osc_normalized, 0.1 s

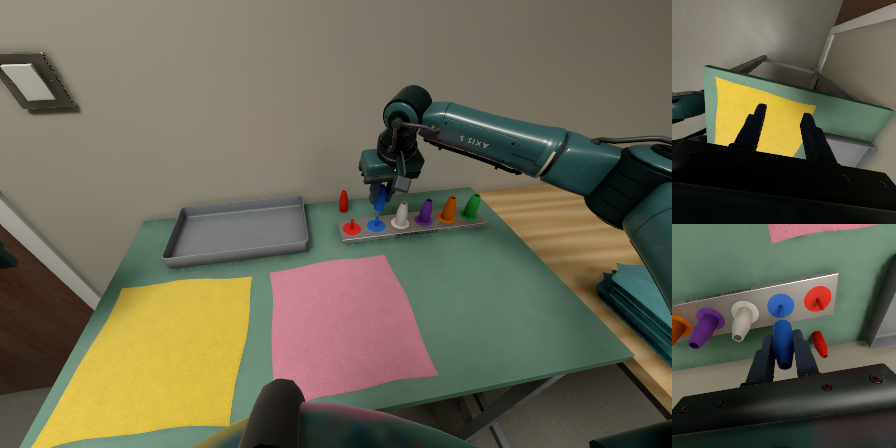R 575 -198 98, 26 2 -96, -5 100 1, 23. L 401 381 172, 1 0 -100, 100 0 1, 44. Base. Head -10 41. Camera 112 -15 448, 74 -13 -66, -18 -98 0

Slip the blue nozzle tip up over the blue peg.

[0.008, 0.006, -0.049, 0.000, 0.000, 0.000, 0.70, 0.000, 0.000, 0.000, 0.000, 0.000, 0.000, 0.20, 0.000, 0.000, 0.000, 0.000, 0.000]
